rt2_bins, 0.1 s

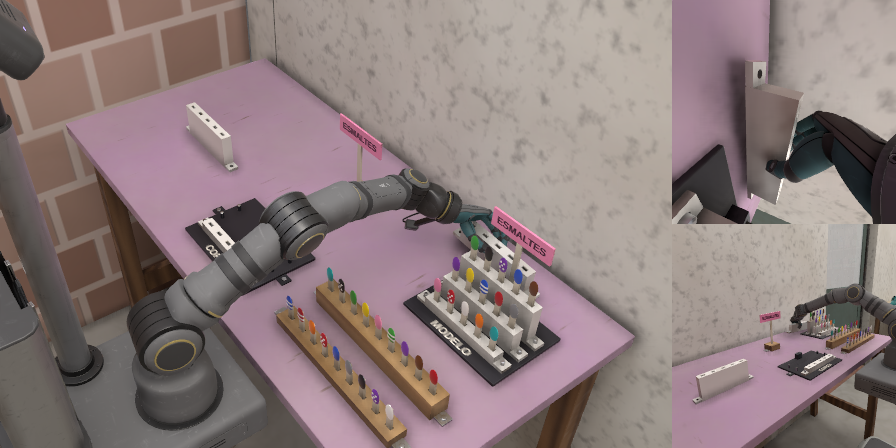R 707 -97 58, 10 -76 -64, 99 9 6, 19, tips 13 24 104, 17 56 105, 3 56 106. Base. Camera -174 -776 1046, 44 61 -66, 81 -59 0

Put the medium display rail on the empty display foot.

0 121 145 131 128 128 128 242 128 128 128 128 128 128 128 128 128 128 128 128
